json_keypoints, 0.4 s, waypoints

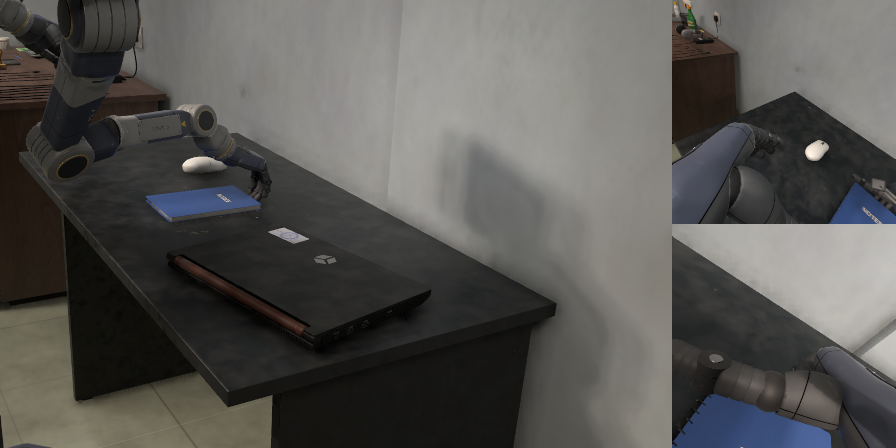R 569 -285 14, 18 0 -98, 70 -71 13, 36, tips 120 5 50, 21 56 125, 4 54 124, -12 57 122, -27 70 109. L 477 52 286, 16 -69 -71, -95 -29 6, 96, tips 15 12 123, 21 -106 124, 4 -106 125, -13 -107 122, -28 -104 102. Camera -1059 -835 582, 92 19 -34, 23 -97 5
{"right": {"points": [547.4, -284.3, 132.1, 549.8, -264.9, 10.5, 588.5, -304.2, 17.7], "thumb": [120.0, 4.5, 50.1], "index": [21.1, 56.2, 125.2], "middle": [4.0, 54.1, 124.3], "ring": [-12.4, 57.2, 121.7], "little": [-26.7, 69.8, 109.4]}, "left": {"points": [457.7, 134.8, 371.2, 422.2, 35.2, 290.1, 532.8, 69.3, 282.7], "thumb": [15.0, 11.9, 123.1], "index": [21.1, -105.6, 124.2], "middle": [4.0, -106.2, 125.3], "ring": [-12.6, -106.9, 121.5], "little": [-28.2, -104.4, 102.2]}}

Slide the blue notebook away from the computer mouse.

{"right": {"points": [524.5, -250.9, 129.3, 514.9, -221.6, 10.2, 553.1, -260.3, 10.0], "index": [21.1, 56.3, 125.7], "middle": [4.1, 50.7, 123.5], "ring": [-12.2, 57.8, 121.7], "little": [-25.2, 69.9, 109.2]}, "left": {"points": [457.9, 134.8, 371.4, 422.5, 35.2, 290.3, 533.1, 69.3, 282.9]}}
